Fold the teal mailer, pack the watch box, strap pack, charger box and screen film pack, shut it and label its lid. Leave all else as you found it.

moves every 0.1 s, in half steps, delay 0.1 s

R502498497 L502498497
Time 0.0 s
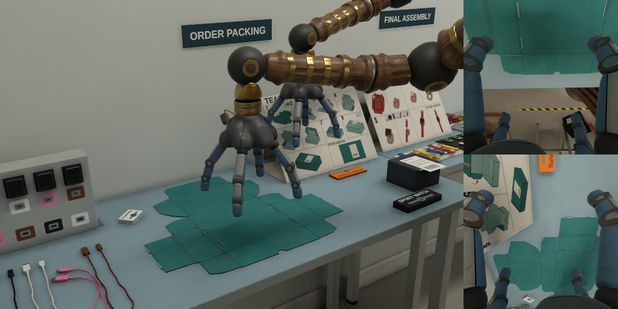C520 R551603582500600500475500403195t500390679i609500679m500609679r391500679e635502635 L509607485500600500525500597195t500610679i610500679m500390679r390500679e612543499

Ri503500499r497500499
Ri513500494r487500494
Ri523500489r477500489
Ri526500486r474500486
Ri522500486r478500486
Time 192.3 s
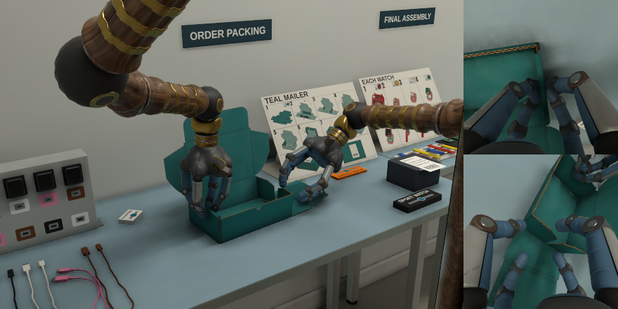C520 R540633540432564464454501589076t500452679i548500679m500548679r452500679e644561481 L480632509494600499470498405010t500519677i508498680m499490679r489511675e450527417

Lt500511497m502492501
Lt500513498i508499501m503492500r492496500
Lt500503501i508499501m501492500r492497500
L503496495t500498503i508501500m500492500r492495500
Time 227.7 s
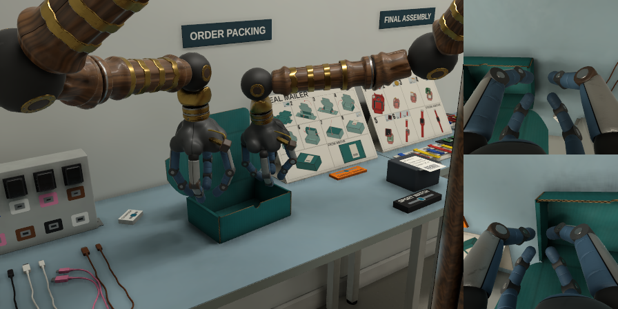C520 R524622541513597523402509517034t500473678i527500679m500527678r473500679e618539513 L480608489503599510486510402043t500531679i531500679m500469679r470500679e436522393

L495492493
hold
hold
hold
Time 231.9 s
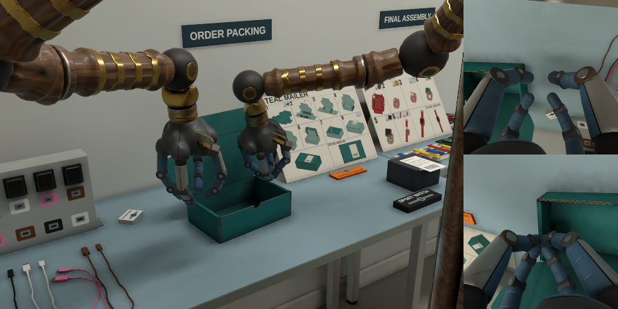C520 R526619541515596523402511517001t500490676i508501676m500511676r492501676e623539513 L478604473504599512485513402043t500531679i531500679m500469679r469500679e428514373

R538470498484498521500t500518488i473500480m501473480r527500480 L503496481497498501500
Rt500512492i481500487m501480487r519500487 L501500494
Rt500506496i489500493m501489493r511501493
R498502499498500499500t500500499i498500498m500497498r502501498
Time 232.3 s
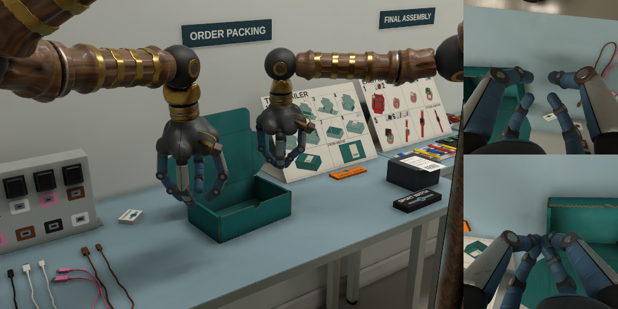C520 R532613540502599514401500515002t500490676i509501676m500511676r491501676e633540512 L479603469503599511486512402043t500531679i531500679m500469679r469500679e428514371

Rt500497500i503500500m500502500r497501500
Rt500498500r498500500
Ri501500500
Rt500501500i498500500m500497499r502501500
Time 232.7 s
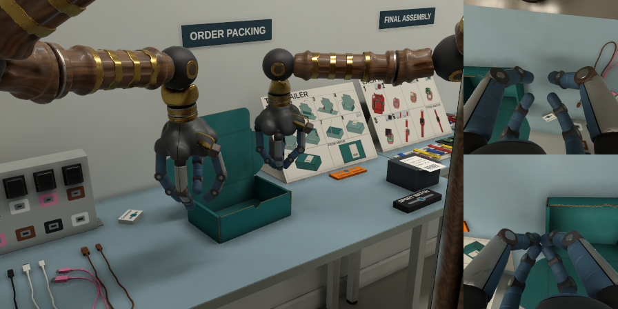C520 R531614541503599514401501515008t500487677i512501676m500514677r488501676e632540512 L478603469503599511486511402043t500531679i531500679m500469679r469500679e428514371

R517490498498500503500t500513493i482500489m500482489r517501489 L503496483
R540476497492500510500t500523485i468500476m499468476r531501476 L502490460497500501500
R557466495488500514500t500523484i468500474m500467474r532501474 L501490457495500502500
R562462496486500513500t500516489i477500483m500476482r523500483 L504494477
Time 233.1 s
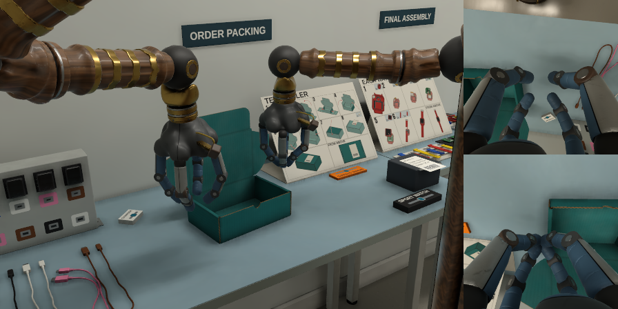C520 R535611540499599511401498515003t500490676i509501675m500512676r491501675e638541511 L478602465503599510486511402043t500531679i531500679m500469679r469500679e427513368

R566466500489504508500t500509494i485500490m500484490r515500490 L503496486
R575472505492512502500t500503497i494500496m501492495r506499496 L502496476497500501500
R583478507492518498500t500497501i502500501m500501500r498499501e558500482 L501494466497498501500
R591482509493522496500t500497501i504500502m500503501r496499502e556498481 L499492461497498501500
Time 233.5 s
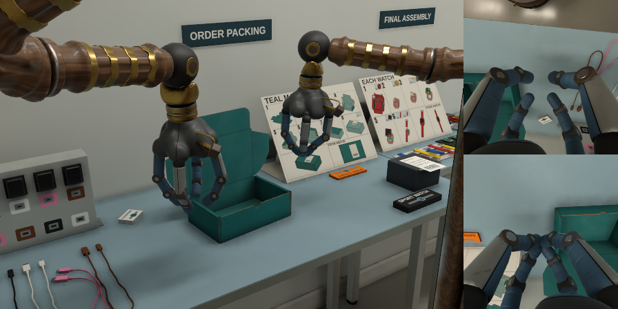C520 R549604540493600504402492519004t500489676i509501675m500512676r491501675e653543505 L478601460503600508485508401043t500531679i531500679m500469679r469500679e427511365

R571488508495518497500i503500501 L500492470497500501500
R533496502497510498500 L502496485497500501500
R507500499t500512493i483500489m500482489r517499489 L502500497
Rt500524484i467500475m500467475r533500475
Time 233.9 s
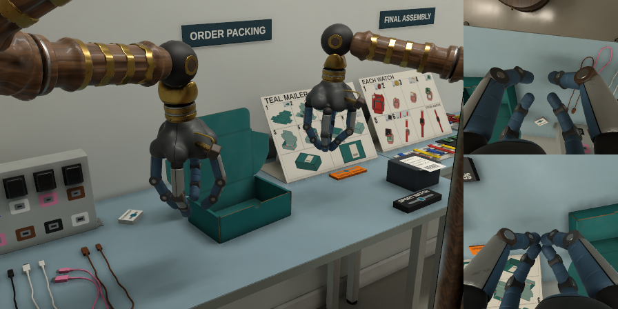C520 R563601541494600501405494531010t500486677i513501677m500515677r487500677e663544501 L478600454502600507486507401043t500531679i531500679m500469679r469500679e426510360

Rt500528479i462500467m500462468r538500467
Rt500521485i471500476m500470477r529500476
R503498499t500514490i479499484m500478484r521500484
Rt500508494i487498491m499486491r513501491 L504498497
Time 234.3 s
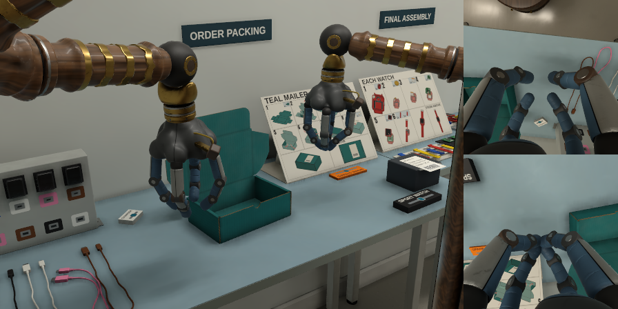C520 R563602542495600501405495531001t500490675i508501674m500511674r492500674e662544501 L478600455502600506486506401043t500531679i531500679m500469679r469500679e426510361

Rt500503498i495499497m499494497r505501497 L503498499
Rt500497501i504500502m500503502r497501502
Rt500497501i505500502m500504502r496501502
R503498499 L503500499
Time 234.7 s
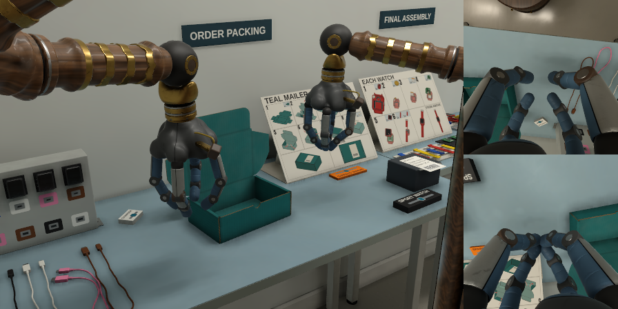C520 R563601542495600501405495531006t500487676i510500675m500513676r490500675e662544501 L478600454502600506486506401043t500531679i531500679m500469679r469500679e426510361

Rt500500499i500500499m500500499r500500499
Rt500514492i481500487m500481487r519500487
Rt500525483i465500473m500466473r534500473
Rt500522485i468500475
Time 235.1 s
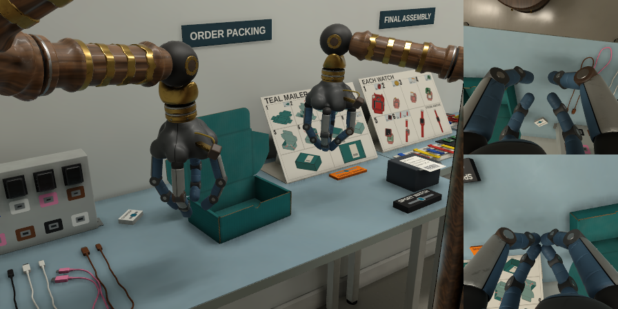C520 R563601542495600501405495531003t500489675i510500674m500512674r491500674e662544501 L478600455502600506486506401043t500531679i531500679m500469679r469500679e427510361

R501500498t500511492i481500487m500479484r519499487
Rt500487505i513500507m501505502r485499507
Rt500441513i584501514m501555514r416499513
Rt500410507i621501496m501586509r379499495
Rt500421500i614500479m500583503r382500475
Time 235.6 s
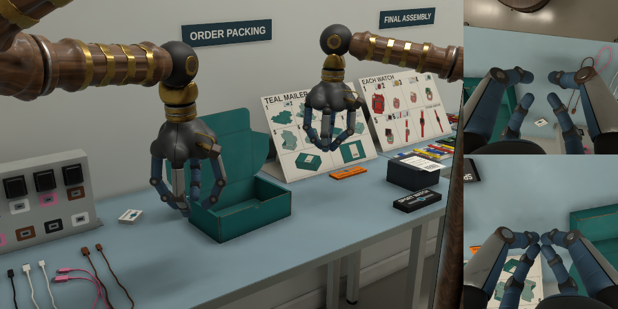C520 R563601542495600501405495531028t500473681i527500683m501521678r473500683e662544501 L478600455502600506486506401043t500531679i531500679m500469679r469500679e427510361

Rt500454492i567500471m500555493r435500473
Rt500481494m500529492r474500483
Rt500490497i509500493m499513496r488500490
Ri506500495
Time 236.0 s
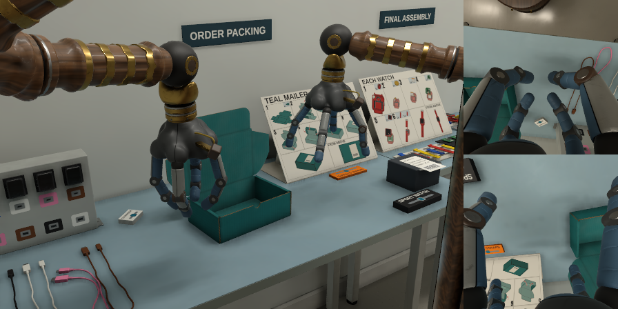C520 R563601542495600501405495531195t500391680i639501663m501608680r360499663e662544501 L478600455502600506486506401043t500531679i531500679m500469679r469500679e427510361

R503498499t500501499i507499494m499500499
R522504510500504500500t500514500m500493500
R548514524500510500500t500514500m500488500
R568520533498520499500t500511500m500489500
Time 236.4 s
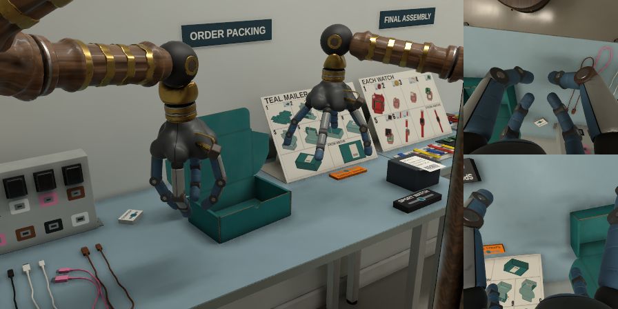C520 R564602543495600501405495532195t500392679i645500658m500608679r354499657e663544501 L478600455502600506486506401043t500531679i531500679m500469679r469500679e427510361

R577522538499530497500t500507500i500500499m500490500r500501500
R581524543499538497500t500506500m500490500
R583526544497544496500t500505500m500490500e523506476
R584526542497546496500t500505500m500490500e521506479
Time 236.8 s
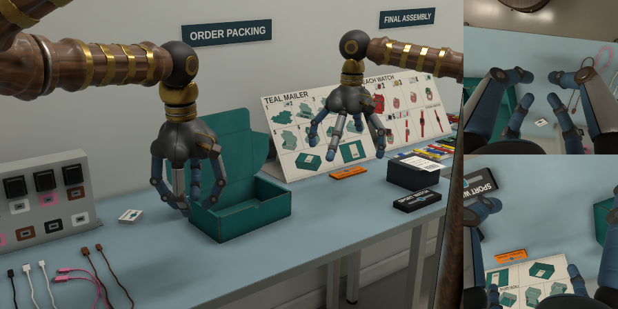C520 R580607551496600501414496551169t500406679i643500660m500594679r354500657e670546494 L478600455502600506486506401043t500531679i531500679m500469679r469500679e427510361

R582524541499546497500t500507500m500490500e516508479
R580522542500540496500t500507500m500489500
R576522540500534496500t500508500m500489500
R568520533501526498500t500507500m500489500
